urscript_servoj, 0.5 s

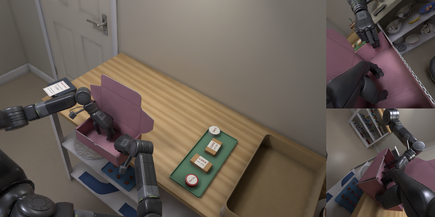R joints 52 45 -60 100 86 -53 -60, 475 -115 910, 34 10 -93, -6 99 9, 12, tips 15 34 123, 23 62 125, 5 61 124, -10 43 56, -22 42 51. L joints 47 19 -42 79 68 -77 -46, 502 49 878, 1 0 -100, -15 99 0, 41, tips 14 -20 124, 24 -75 126, 6 -76 125, -10 -40 66, -22 -39 59. Torso joints 339. Base. Camera -51 -589 1893, 62 36 -70, 58 -81 9
servoj([0.8993, 0.7909, -1.0468, 1.7397, 1.5032, -0.9266, -1.0476]) # right
rq_move(223) # right
set_thumb([0.015, 0.034, 0.123]) # right
set_index([0.023, 0.062, 0.125]) # right
set_middle([0.005, 0.061, 0.124]) # right
set_ring([-0.010, 0.043, 0.056]) # right
set_little([-0.022, 0.042, 0.051]) # right
servoj([0.8178, 0.3302, -0.7417, 1.3702, 1.1943, -1.3462, -0.8001]) # left
rq_move(147) # left
set_thumb([0.014, -0.020, 0.124]) # left
set_index([0.024, -0.075, 0.126]) # left
set_middle([0.006, -0.076, 0.125]) # left
set_ring([-0.010, -0.040, 0.066]) # left
set_little([-0.022, -0.039, 0.059]) # left
set_torso([0.339])
set_base([0.000, 0.000, 0.0000])

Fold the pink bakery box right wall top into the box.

servoj([0.8388, 0.7968, -0.9724, 1.6769, 1.7055, -0.9139, -1.2602]) # right
rq_move(255) # right
set_thumb([0.020, 0.071, 0.104]) # right
set_index([0.020, 0.042, 0.117]) # right
set_middle([0.005, 0.045, 0.117]) # right
set_ring([-0.010, 0.044, 0.056]) # right
servoj([0.8006, 0.3294, -0.7506, 1.3534, 1.1857, -1.3319, -0.8172]) # left
rq_move(132) # left
set_thumb([0.016, -0.018, 0.125]) # left
set_index([0.025, -0.081, 0.126]) # left
set_middle([0.006, -0.077, 0.126]) # left
set_little([-0.021, -0.040, 0.060]) # left
set_base([0.000, 0.000, -0.0001])
